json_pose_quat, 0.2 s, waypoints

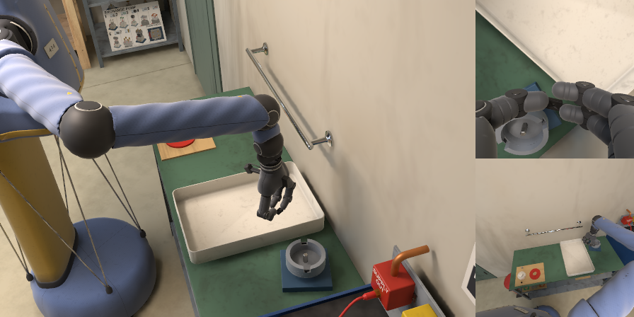R 828 -483 149, 5 7 -100, 56 83 9, 8, tips 0 -19 159, 15 6 159, -15 17 161. Base. Camera 784 -1606 1281, -4 77 -64, 100 -1 -7
{"arm": {"position": [0.828, -0.483, 0.149], "rotation": [0.016, 0.293, 0.955, 0.040], "gripper": 0.008, "thumb": [0.000, -0.019, 0.159], "index": [0.015, 0.006, 0.159], "middle": [-0.015, 0.017, 0.161]}, "base": [0.000, 0.000, 0.000]}

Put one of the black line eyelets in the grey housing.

{"arm": {"position": [0.858, -0.533, 0.139], "rotation": [-0.010, 0.277, 0.961, 0.025], "gripper": 0.000, "thumb": [0.000, -0.016, 0.158], "middle": [-0.015, 0.012, 0.159]}, "base": [0.000, 0.001, 0.000]}
